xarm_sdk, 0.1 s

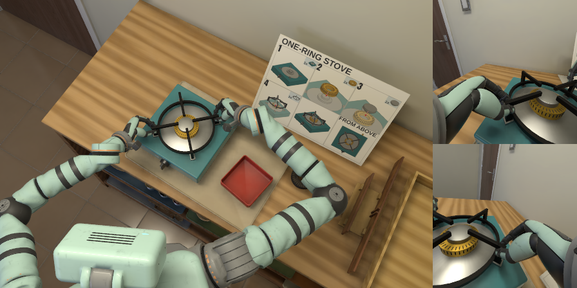R 512 -346 125, 9 50 -86, 99 -11 4, 0, tips 14 32 104, 15 48 106, 6 38 53. L 535 -143 124, -5 -71 -70, -99 11 -4, 4, tips 13 -31 104, 17 -47 105, 3 -47 105. Base. Camera -35 -167 1340, 35 -11 -93, -31 -95 0
right.set_servo_cartesian([512.0, -345.8, 125.5, 177.3, -30.3, 85.0])
right.set_gripper_position(0)
right.move_thumb(13.6, 32.0, 104.2)
right.move_index(14.9, 47.8, 105.5)
right.move_middle(5.8, 38.1, 52.9)
left.set_servo_cartesian([534.9, -143.2, 123.7, -176.9, -45.3, -98.6])
left.set_gripper_position(38)
left.move_thumb(12.8, -30.6, 104.4)
left.move_index(16.9, -46.7, 105.4)
left.move_middle(3.5, -46.9, 105.0)
base.move(0.0, 0.0, 0.0)

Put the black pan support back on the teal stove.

right.set_servo_cartesian([511.6, -345.2, 129.6, 177.3, -30.3, 85.1])
right.move_thumb(13.6, 30.0, 104.2)
right.move_index(13.2, 47.9, 105.2)
right.move_middle(5.8, 38.2, 52.8)
left.set_servo_cartesian([534.6, -142.6, 127.0, -176.9, -45.3, -98.6])
left.set_gripper_position(60)
left.move_thumb(12.8, -29.6, 104.4)
left.move_index(16.9, -48.7, 105.4)
left.move_middle(3.5, -48.9, 105.0)
